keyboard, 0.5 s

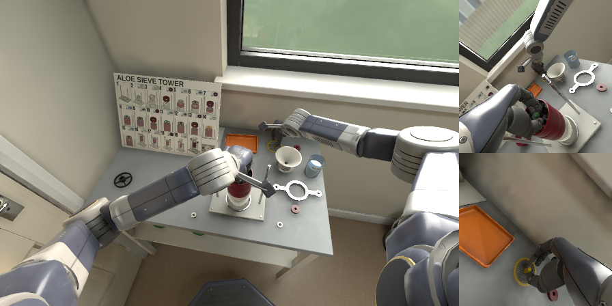R 197 639 572, 0 100 0, 0 0 100, 21, tips 15 29 124, 24 65 125, 7 65 125, -10 40 66, -22 39 59. L 33 498 315, 2 99 10, -42 10 -90, 14, tips 15 -33 124, 24 -60 125, 6 -62 126, -10 -43 56, -22 -42 51. Base. Head -5 52. Camera 684, 0 78 62, 100 0 0

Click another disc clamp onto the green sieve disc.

L> f16 x14 thumb 1 0 0 index -1 2 -1 middle 0 -2 2
